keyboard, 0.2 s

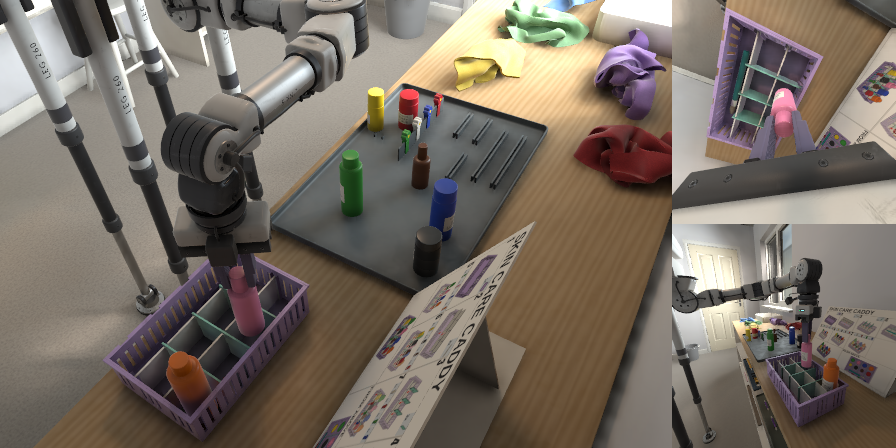R -160 595 468, 1 100 0, 100 -1 4, 23. Base. Camera 1554, -3 73 69, 100 5 0

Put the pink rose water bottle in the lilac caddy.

> d1 f24 x23
